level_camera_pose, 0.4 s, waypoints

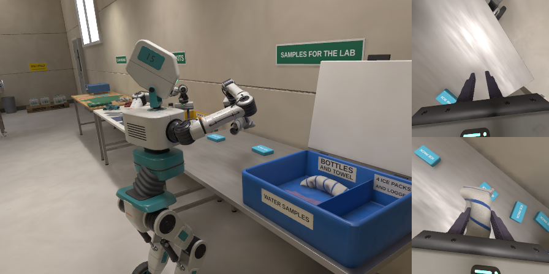R 189 424 1764, 29 88 37, 88 -9 -47, 58. L -177 505 2053, 0 100 0, -100 0 -3, 30. Base. Camera 687, -2 28 96, 100 7 0
R547606691529588537588491453058 L456626763500600500400500497030 B500500500

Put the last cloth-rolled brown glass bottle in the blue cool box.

R552605680533588534577496436048
